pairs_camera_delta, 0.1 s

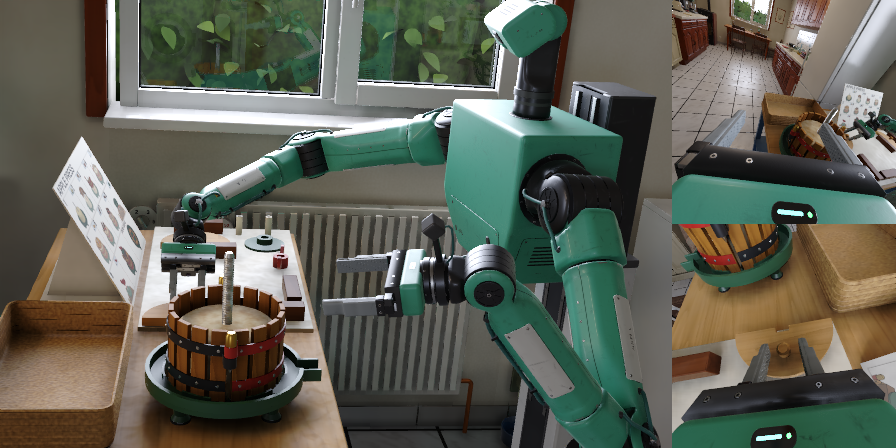R -303 153 1840, 4 84 -54, -99 -3 -13, 42. L 4 86 1271, -98 7 20, 16 -42 89, 110. Base. Camera 801, 7 -94 -32

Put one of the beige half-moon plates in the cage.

R: position x=+0 y=+0 z=+0 grip=-40 | L: position x=+0 y=+0 z=+0 | base forward=+0 left=+0 turn_left=+0.0
